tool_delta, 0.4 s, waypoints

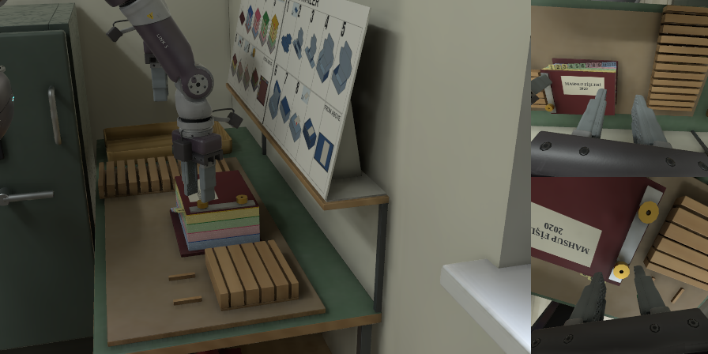R -139 489 1153, -1 100 0, 72 1 -69, 40. L -232 336 1345, 0 100 0, -10 0 100, 36. Base. Camera 1391, -1 37 93, 100 2 0

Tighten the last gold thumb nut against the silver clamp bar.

R459473451500499500500 L501500500 B500500500
